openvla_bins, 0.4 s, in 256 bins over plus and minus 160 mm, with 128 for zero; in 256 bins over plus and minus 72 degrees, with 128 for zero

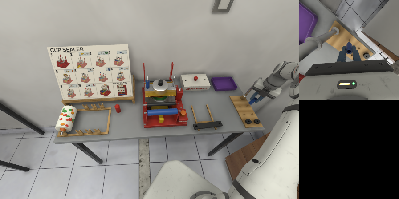R 616 -1 804, 0 58 82, 75 54 -38, 19. Base. Head 36 53. Camera 736, 0 -60 -80

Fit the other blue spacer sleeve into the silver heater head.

83 115 93 134 121 122 18 128 128 128 128 128
